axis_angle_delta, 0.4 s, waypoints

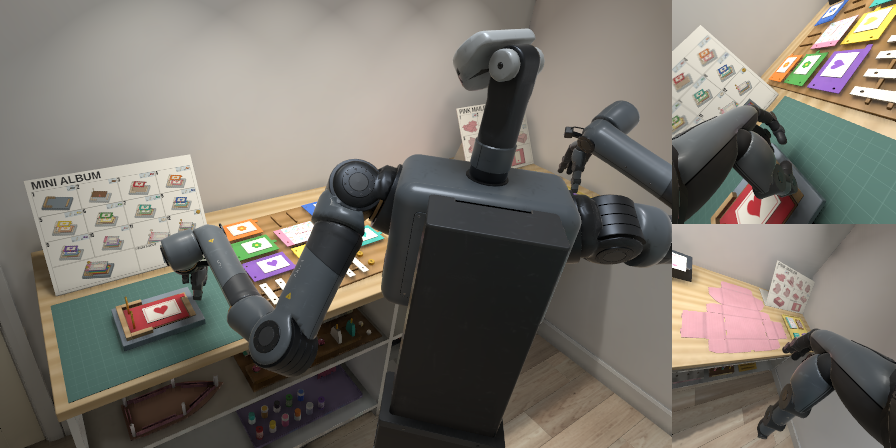R 538 -282 338, 0 0 -100, 100 0 0, 96, tips 17 -13 122, 29 106 123, 6 107 125, -18 107 121. L 139 595 61, -1 -2 -100, -91 -41 1, 14, tips 17 -25 108, 26 -66 109, 6 -44 75, -13 -40 67. Base. Camera -700 115 847, 84 15 -52, 21 -97 7

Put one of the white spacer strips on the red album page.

right position: 0.0 0.0 0.0
left position: 6.0 -7.0 -0.7; rotation: 0.00 -0.01 -1.00 25.3; gripper: 1.2; thumb: 0.0 -0.2 0.0; index: 0.0 0.0 0.0; middle: 0.0 0.0 0.0; ring: 0.0 0.1 0.0
base: 0.0 0.0 0.0
